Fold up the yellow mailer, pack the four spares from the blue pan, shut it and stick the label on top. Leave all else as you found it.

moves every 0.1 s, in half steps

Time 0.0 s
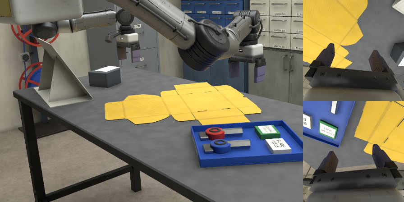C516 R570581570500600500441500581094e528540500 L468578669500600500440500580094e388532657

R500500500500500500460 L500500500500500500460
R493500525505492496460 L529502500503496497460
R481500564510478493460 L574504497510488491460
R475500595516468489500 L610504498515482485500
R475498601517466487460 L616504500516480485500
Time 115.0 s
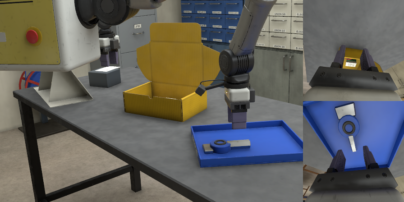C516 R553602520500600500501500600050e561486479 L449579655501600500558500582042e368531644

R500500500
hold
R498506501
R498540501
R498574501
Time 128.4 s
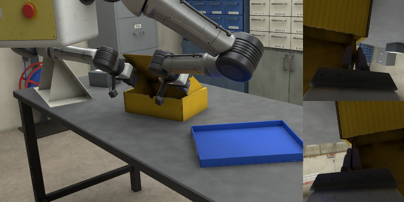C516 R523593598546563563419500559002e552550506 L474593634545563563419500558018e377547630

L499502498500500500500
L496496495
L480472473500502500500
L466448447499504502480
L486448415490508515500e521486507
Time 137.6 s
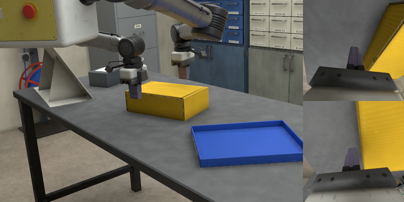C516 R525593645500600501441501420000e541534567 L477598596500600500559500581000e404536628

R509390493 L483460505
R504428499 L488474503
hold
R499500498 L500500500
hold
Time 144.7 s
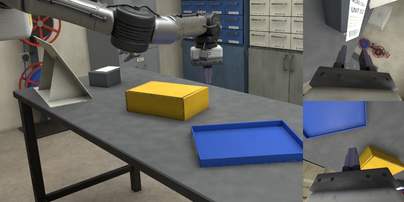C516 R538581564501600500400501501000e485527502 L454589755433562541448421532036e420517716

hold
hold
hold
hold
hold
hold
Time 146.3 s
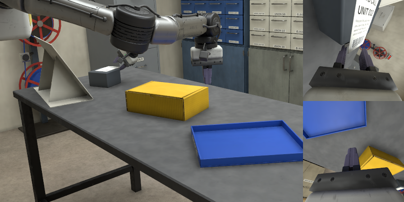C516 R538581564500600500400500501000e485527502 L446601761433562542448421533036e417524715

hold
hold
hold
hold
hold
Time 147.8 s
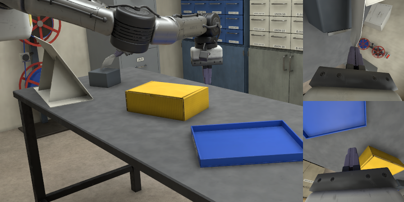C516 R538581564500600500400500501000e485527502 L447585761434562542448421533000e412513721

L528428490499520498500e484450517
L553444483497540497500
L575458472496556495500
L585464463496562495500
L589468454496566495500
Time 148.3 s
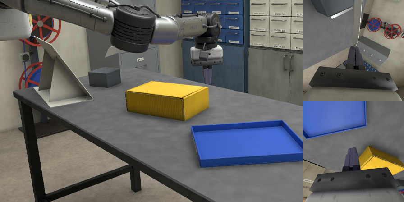C516 R538581564500600500400500501000e485527502 L463572754459565564464424554000e410503724

L589470447497566497500e515472496
L588472437495564497500e519474493
L586474431495564497500e517474493
L584476422497566497500
L580482417497566497500
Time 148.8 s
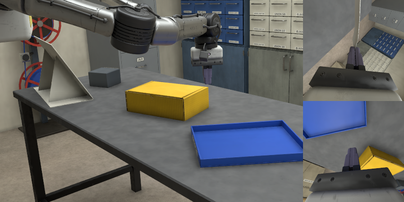C516 R538581564500600500400500501000e485528502 L486565737503568573499427568000e414496722

L575484408497564497500
R499498504500494500540 L572488402497564497500e521484488
R490494530500468500540 L565492394499566498500
R477490559500440500540 L559494387499566498500
R472490575500426500540 L550500384499564496500
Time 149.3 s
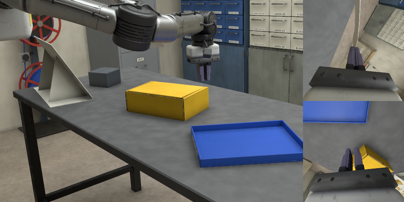C516 R535579572500600500404500473014e486527505 L503562709544568558536427558000e419493719

R470488575500422500540 L544502377499564496500e523500485
R471488573500422500532 L536508371501564496500e523498485
R473486572500422500500 L526510368501566496500e526504482
R473486572500422500500 L516514366500566494500e524508483
R471488573500422500500 L507516365500564494500e524512483
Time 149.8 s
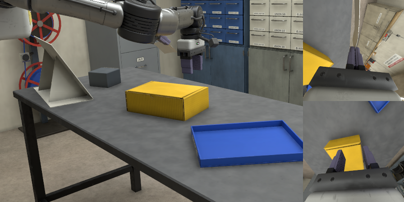C516 R527576591500600500444500417050e489524518 L511564675572565524559425529000e426494715

R471488573500422500500 L494520362502564493500e526516482
R471486573500422500500 L485520361502564491500
R471486573500422500500 L475522364502564491500
R472486575500422500500 L467524364501566489500e523526479
R471488573500422500500 L458526368503564489500e522532477
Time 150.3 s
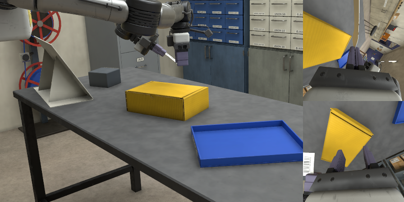C516 R520573610500600500512500401050e490522533 L505570639578559480559419491000e432500709

R473486572500422500500 L450526375503562489500e521534477
R471488573500422500500 L444524383501558487500e515538481
R471488573500422500500 L444520398501554487500
R473486572502424499500 L461512438500534492500
R475488565503432497500 L485506477
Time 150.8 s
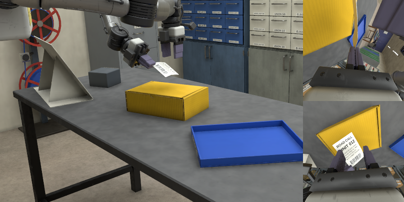C516 R512569629501600501572500431050e488518550 L493575615569553450542415469000e436508704

R485492542503456497500
R494498516
hold
hold
hold
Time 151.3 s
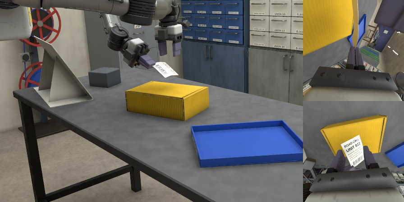C516 R511569633502600502581500441050e487517554 L493575615569553450543415469000e436508704

L501500502
R499500498 L501500502
hold
L501500502
hold
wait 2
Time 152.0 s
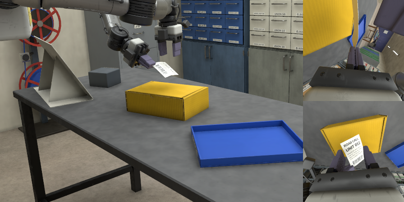C516 R511569632502600502581500441050e487517553 L493575616569553450543415469000e436508704

R500528500 L500534500
R500558500 L500568500
R498576499 L496582499
R498572501 L496570499
R501572502500500500500e487526514 L501558502
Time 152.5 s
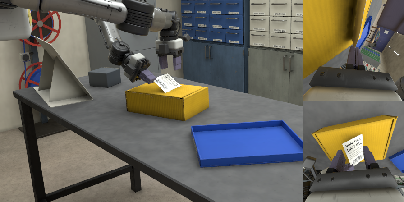C516 R511584633501600502581500441050e485524555 L493590616569553450543415469000e434521703

R501570502e485528515 L502544501
R500568500 L500526500
R498564499 L498510501
R500550500500500500500
R502536499 L501500502500500500514
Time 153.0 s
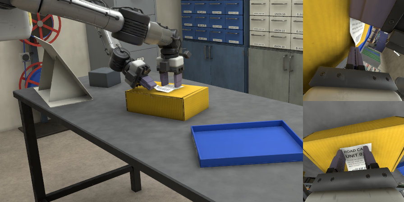C516 R511600632501600501581500441050e480532559 L493595616569553450543415469000e433526701

R501518502
hold
hold
hold
hold
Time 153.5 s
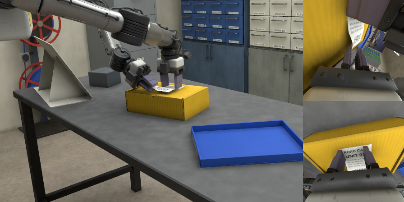C516 R511600633501600502581500441050e480532559 L493595616569553450542415469014e433527701

hold
L491498505
R498510499498500501460 L485496513
R498510499498500501460 L482496516
R498510499499500502460 L481498514
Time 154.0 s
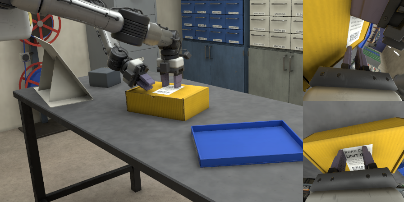C516 R511600633501600502581500441041e480532559 L490594618569553450543415469014e431526704

R499510496498500501460 L472498518e485490519
R496510499498500501464 L462492528e475486528
R496510499 L452478535e465478539
L452464535e460472543
L453456532e458466543
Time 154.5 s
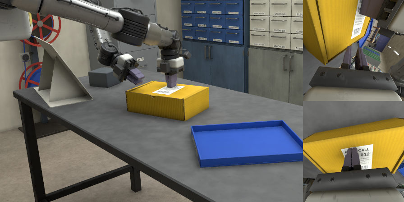C516 R511600633502600502581500441000e480532560 L480589626569553450543415469014e423522712

R498508494498500501540 L454454534500500500540
R498498492500500500540 L457440531500500500540
R495486489500500500540 L460426528500500500540
R486484481500500500540 L462418526500500500540
R480492473500500500540 L466422526500500500540
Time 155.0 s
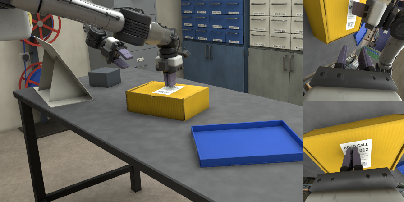C516 R509598630502600502581500441009e481532556 L469571634569553450543415469037e412509722

R475500465500500500540 L478450517500500500540
R475504465498500501536 L491482505500500500540
R485514477 L499498498500502500540
R496522493 L502500499500500500534
R499518502501500502500
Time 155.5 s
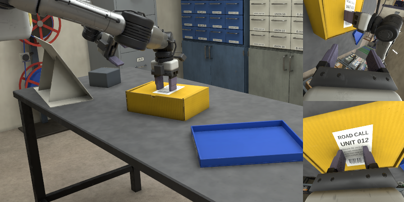C516 R506600625502600502581500441049e483534548 L467567635569553450543415469082e408504725

L500502500
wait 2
R496510501500500500460
R496510501500500500460
R496510501500500500460
hold
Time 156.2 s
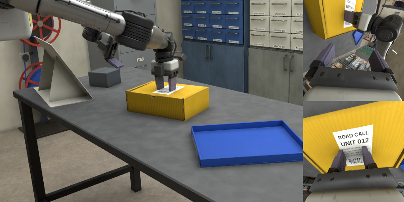C516 R506600625502600502581500441041e483534548 L467567635569553450543415469093e408504725

R500510500500500500460
hold
hold
hold
hold
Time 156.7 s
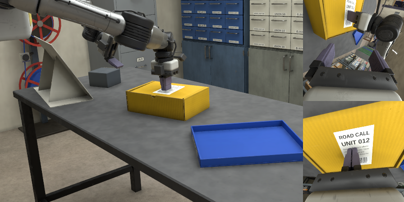C516 R506600625502600502581500441000e483534548 L467567635569553450543415469093e408504725

hold
R498508499500500500540
R497496497500500500540
R494486493500500500540
R487484483500500500540
R482492472500500500540
